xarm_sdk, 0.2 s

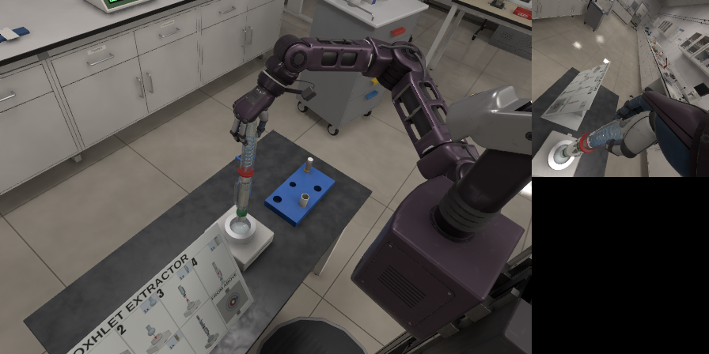R 473 13 1181, 0 0 -100, 13 99 0, 27, tips 12 16 105, 20 55 105, 5 56 106, -8 35 47, -18 35 43. Base. Camera 77 432 1709, 41 -52 -75, -69 -71 12
arm.set_servo_cartesian([473.4, 13.4, 1181.5, -179.9, -0.1, 172.3])
arm.set_gripper_position(285)
arm.move_thumb(12.4, 16.1, 104.5)
arm.move_index(20.1, 55.0, 105.2)
arm.move_middle(4.7, 56.3, 105.5)
arm.move_ring(-8.1, 35.1, 47.3)
arm.move_little(-18.2, 34.8, 42.9)
base.move(0.0, 0.0, 0.0)

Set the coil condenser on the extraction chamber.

arm.set_servo_cartesian([473.3, 13.3, 1174.0, -180.0, -0.1, 172.3])
arm.set_gripper_position(129)
arm.move_thumb(12.9, 29.2, 102.1)
arm.move_index(19.3, 50.2, 104.4)
arm.move_middle(5.0, 49.2, 103.2)
arm.move_ring(-8.2, 34.8, 47.6)
arm.move_little(-17.8, 34.3, 43.3)
base.move(0.1, 0.0, 0.0)
